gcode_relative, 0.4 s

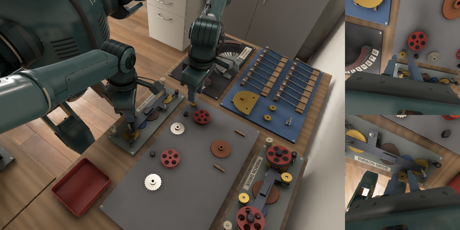R 303 -48 38, 0 0 -100, 57 -82 0, 27. L 427 112 57, -1 0 -100, 0 -100 0, 32. Base. Camera 604 -290 550, -31 49 -81, 82 57 2

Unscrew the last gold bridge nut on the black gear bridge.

T1 G91 G1 X-0.5 Y0.1 Z0.2 A0.0 B0.0 C-47.7 S26.9
